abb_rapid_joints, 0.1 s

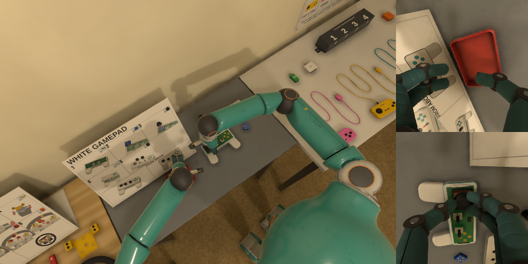R joints 113 41 -65 90 84 -97 82, 540 -21 45, 6 0 -100, 99 -14 6, 15, tips 0 -17 146, 12 15 147, -12 15 147. L joints 120 72 -80 120 -100 76 -134, 531 144 68, 35 -7 -93, -79 52 -33, 35, tips 0 27 129, 12 -25 130, -12 -25 131. Torso joints 327. Base. Camera 269 168 995, 34 -19 -92, -66 -74 -9
T_ROB_R: MoveAbsJ [113.0,40.8,-64.5,90.5,84.3,-97.5,81.6], vmax, fine, tool0;
T_ROB_R: g_MoveTo 14.8;
T_ROB_R: Set_thumb [0.0,-16.8,145.8];
T_ROB_R: Set_index [11.5,15.1,146.9];
T_ROB_R: Set_middle [-11.5,15.0,146.6];
T_ROB_L: MoveAbsJ [120.3,72.3,-79.6,120.5,-99.6,76.0,-134.0], vmax, fine, tool0;
T_ROB_L: g_MoveTo 35.0;
T_ROB_L: Set_thumb [0.0,26.7,129.4];
T_ROB_L: Set_index [11.5,-25.5,130.5];
T_ROB_L: Set_middle [-11.5,-25.2,130.8];
Set_torso [327.2];
Set_base [0.0,0.0,0.0];

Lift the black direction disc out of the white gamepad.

T_ROB_R: g_MoveTo 0.2;
T_ROB_R: Set_thumb [0.0,-9.3,143.0];
T_ROB_R: Set_index [11.5,9.8,145.1];
T_ROB_R: Set_middle [-11.5,11.6,144.9];
T_ROB_L: g_MoveTo 34.9;
T_ROB_L: Set_thumb [0.0,26.2,129.3];
T_ROB_L: Set_index [11.5,-25.8,130.6];
T_ROB_L: Set_middle [-11.5,-25.1,130.9];
Set_base [-0.1,-0.2,0.0];
